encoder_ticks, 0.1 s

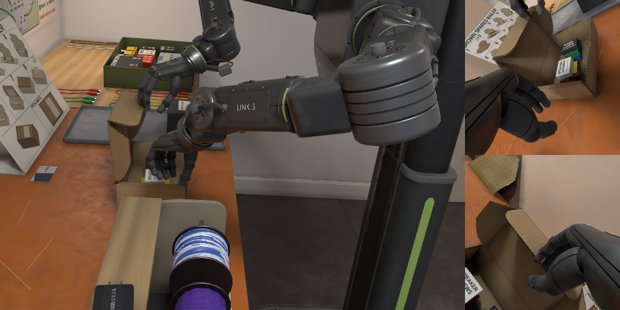R joints 98 34 -115 131 19 -66 99, 473 -17 188, 32 13 -94, 87 36 34, 18, tips 13 24 105, 18 54 106, 3 54 105, -11 57 103, -23 57 92. L joints 102 73 -126 130 67 -28 15, 415 191 131, 5 -7 -100, -64 77 -9, 20, tips 12 -23 104, 18 -55 105, 3 -56 105, -11 -56 102, -23 -58 91. Torso joints 700. Base. Camera 393 1016 563, -8 -90 -42, -99 5 9
3163,2436,735,3533,2268,1293,3177,18,13,24,105,18,54,106,3,54,105,-11,57,103,-23,57,92,3213,2882,618,3523,2808,1728,2213,20,12,-23,104,18,-55,105,3,-56,105,-11,-56,102,-23,-58,91,700,0,0,2048

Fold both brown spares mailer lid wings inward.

3237,2477,754,3582,2346,1294,3154,18,13,24,104,18,54,106,4,54,106,-11,56,102,-23,57,92,3211,2882,618,3523,2804,1729,2216,20,12,-24,104,18,-56,105,3,-56,105,-11,-56,102,-23,-57,91,701,0,0,2048
